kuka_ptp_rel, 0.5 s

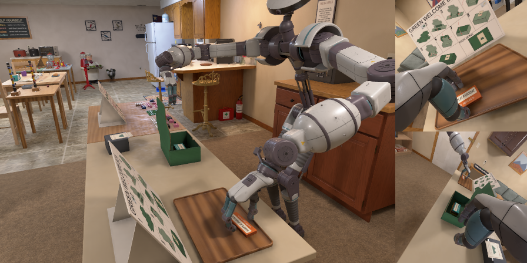R joints 105 58 -85 96 112 -61 -49, 710 -230 238, 1 0 -100, 16 99 0, 34, tips 22 31 153, 29 86 154, 6 86 155. L joints 86 71 -87 79 68 -29 26, 753 625 32, 3 0 -100, -99 -10 -3, 59, tips 21 -18 153, 30 -97 155, 5 -98 155. Torso joints 475. Base. Camera 1126 1207 586, -35 -87 -35, -93 38 -2

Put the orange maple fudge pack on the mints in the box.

R: PTP_REL {A1 0.04, A2 -0.06, A3 -0.02, A4 0.00, A5 -0.05, A6 -0.01, A7 0.08}
R: GRIP(33.6)
L: PTP_REL {A1 -0.72, A2 -0.50, A3 -0.05, A4 -0.81, A5 -0.01, A6 0.84, A7 -0.07}
L: GRIP(59.3)
